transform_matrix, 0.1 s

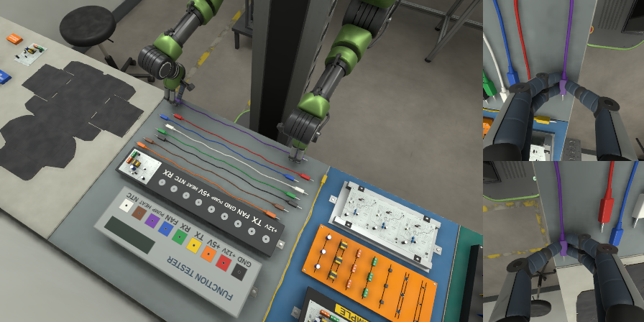R 253 -278 17, 11 -9 -99, 99 -1 11, 5, tips 0 -11 143, 12 11 146, -12 11 146. L 257 221 17, 11 8 -99, -99 0 -11, 5, tips 0 11 143, 12 -11 146, -12 -11 146. Base. Camera 682 239 796, -37 -21 -91, -47 88 -1
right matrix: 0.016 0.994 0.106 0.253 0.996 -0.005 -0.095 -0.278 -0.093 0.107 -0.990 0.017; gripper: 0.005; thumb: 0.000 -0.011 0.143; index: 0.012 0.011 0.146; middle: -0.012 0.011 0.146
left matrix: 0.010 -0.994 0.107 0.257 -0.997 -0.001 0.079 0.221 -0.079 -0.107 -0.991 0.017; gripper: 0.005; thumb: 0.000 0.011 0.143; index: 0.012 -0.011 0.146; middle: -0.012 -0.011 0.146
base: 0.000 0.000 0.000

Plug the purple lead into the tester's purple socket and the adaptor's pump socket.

right matrix: 0.016 0.994 0.111 0.255 0.995 -0.005 -0.095 -0.276 -0.094 0.112 -0.989 0.039; gripper: 0.000; thumb: 0.000 0.016 0.126; index: 0.012 -0.014 0.133; middle: -0.012 -0.013 0.133
left matrix: 0.012 -0.991 0.133 0.258 -0.996 0.000 0.084 0.219 -0.083 -0.133 -0.988 0.039; gripper: 0.000; thumb: 0.000 -0.020 0.123; index: 0.012 0.016 0.131; middle: -0.012 0.016 0.131
